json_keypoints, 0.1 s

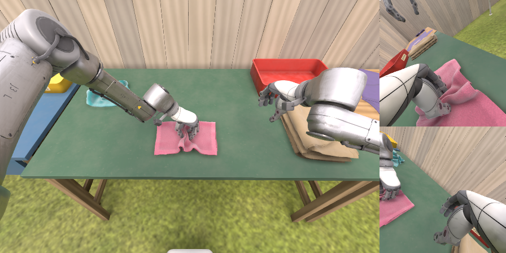R 561 -260 222, 15 4 -99, 97 19 15, 49, tips 13 18 134, 25 83 135, 7 83 135, -11 83 131. L 612 6 21, 0 0 -100, 1 100 0, 20, tips 14 -22 134, 25 -59 135, 7 -58 136, -12 -52 131. Base. Head 0 49. Camera 133 -2 634, 66 0 -75, 0 -100 0
{"right": {"points": [543.6, -264.8, 341.1, 528.0, -266.8, 217.3, 594.5, -254.0, 227.6], "thumb": [13.2, 18.3, 134.4], "index": [24.6, 83.2, 135.1], "middle": [6.7, 83.0, 135.3], "ring": [-11.2, 83.5, 131.4]}, "left": {"points": [612.3, 6.1, 141.2, 612.5, 25.8, 21.1, 612.2, -14.3, 21.2], "thumb": [13.9, -22.4, 134.3], "index": [24.8, -59.3, 135.5], "middle": [6.6, -57.9, 136.3], "ring": [-11.5, -51.8, 131.3]}, "base": [0.0, 0.0, 0.000], "head": [0.001, 0.852]}

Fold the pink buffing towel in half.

{"right": {"points": [544.2, -264.7, 340.8, 528.6, -266.7, 217.0, 594.9, -254.0, 227.3], "thumb": [13.7, 18.3, 134.5], "index": [24.9, 83.6, 135.6], "middle": [6.8, 83.5, 135.4]}, "left": {"points": [612.5, 7.2, 137.7, 612.4, 17.7, 17.7, 612.2, -3.3, 17.7], "thumb": [16.4, -45.4, 129.4], "index": [22.9, -46.2, 131.5], "middle": [6.1, -52.6, 132.7], "ring": [-11.5, -52.0, 131.7]}, "base": [0.0, 0.2, 0.000]}
